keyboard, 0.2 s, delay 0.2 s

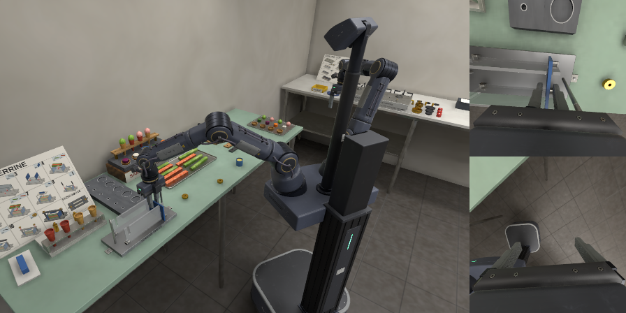R 623 573 1614, 0 100 0, 90 0 44, 110. L -321 805 966, 0 100 0, 57 0 82, 20. Base. Camera 888, 2 50 86, 100 -3 0

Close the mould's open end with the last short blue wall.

L> r39 s1 q2
